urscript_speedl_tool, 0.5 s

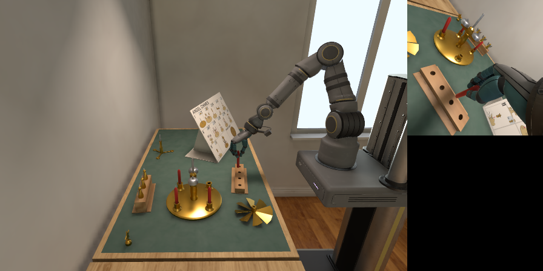R 146 493 909, 0 100 1, -99 0 -15, 4, tips 12 30 104, 20 46 106, 5 47 105. Base. Camera 1414, -1 40 92, 100 1 0

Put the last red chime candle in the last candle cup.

speedl(in_tool([0.094, 0.182, -0.034, 0.01, 0.00, -0.12]), a=5)
rq_move(255)
set_thumb([0.000, 0.000, 0.000])
set_index([0.000, 0.000, 0.000])
set_middle([0.000, 0.000, 0.000])
set_base([0.000, 0.000, 0.000])
